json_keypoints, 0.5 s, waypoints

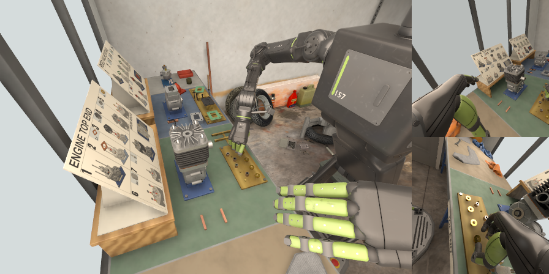R 307 -209 25, -1 1 -100, 63 78 0, 15, tips 17 26 107, 17 69 107, 6 44 74, -10 40 66, -21 39 60. L 410 230 359, 4 -51 -86, -88 38 -27, 96, tips 8 29 114, 22 -117 119, 4 -118 124, -14 -119 117, -38 -123 85. Base. Camera 610 320 623, -20 -73 -65, -95 30 -4
{"right": {"points": [308.7, -210.0, 145.3, 296.0, -222.7, 25.3, 318.2, -195.0, 25.3], "thumb": [17.5, 25.6, 106.5], "index": [17.1, 68.6, 107.5], "middle": [6.0, 43.5, 74.0], "ring": [-10.3, 40.3, 65.8], "little": [-21.3, 39.0, 59.6]}, "left": {"points": [405.7, 291.3, 462.3, 359.2, 252.7, 343.5, 461.8, 208.2, 374.4], "thumb": [7.5, 29.5, 114.0], "index": [22.4, -117.0, 119.2], "middle": [4.2, -118.5, 123.6], "ring": [-13.7, -119.5, 116.7], "little": [-37.8, -123.2, 84.9]}, "base": [0.0, 0.0, 0.000]}

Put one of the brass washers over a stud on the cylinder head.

{"right": {"points": [308.3, -210.3, 121.7, 295.7, -222.9, 1.7, 317.8, -195.4, 1.7], "thumb": [17.7, 24.9, 106.6], "index": [17.3, 67.9, 108.3], "middle": [6.0, 43.6, 74.4], "ring": [-10.4, 40.3, 65.8], "little": [-21.1, 38.9, 60.0]}, "left": {"points": [405.8, 291.2, 462.4, 359.2, 252.6, 343.6, 461.8, 208.2, 374.4], "thumb": [8.0, 29.7, 114.1], "index": [22.2, -117.4, 118.9], "ring": [-13.7, -119.9, 117.0], "little": [-37.5, -123.8, 85.0]}}
